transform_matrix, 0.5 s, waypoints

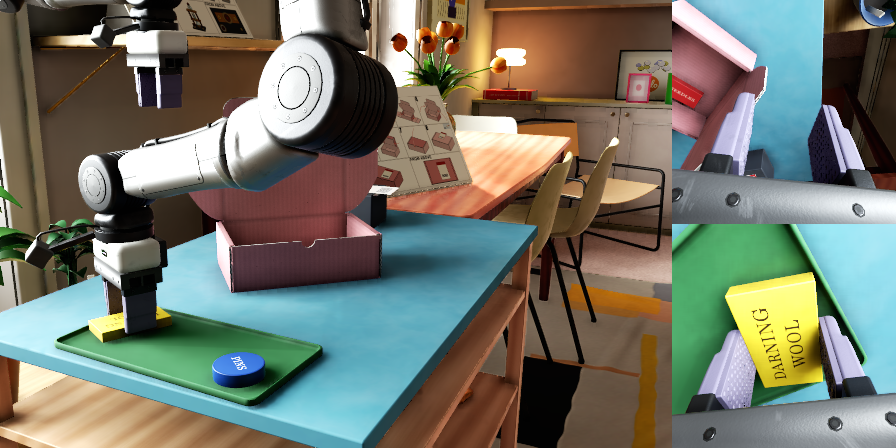R 20 -23 23, 0 0 -100, 65 76 0, 51. L 276 47 277, 0 0 -100, 53 85 0, 45. Base. Camera -698 -441 341, 95 20 -25, 20 -98 0
right matrix: -0.763 0.646 0.000 0.020 0.646 0.763 0.000 -0.023 0.000 0.000 -1.000 0.023; gripper: 0.051
left matrix: -0.851 0.525 -0.003 0.276 0.525 0.851 0.002 0.047 0.004 0.000 -1.000 0.277; gripper: 0.045
base: 0.000 0.000 0.000

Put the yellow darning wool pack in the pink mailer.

right matrix: -0.921 0.388 0.001 0.042 0.388 0.921 0.002 -0.034 0.000 0.002 -1.000 0.099; gripper: 0.048
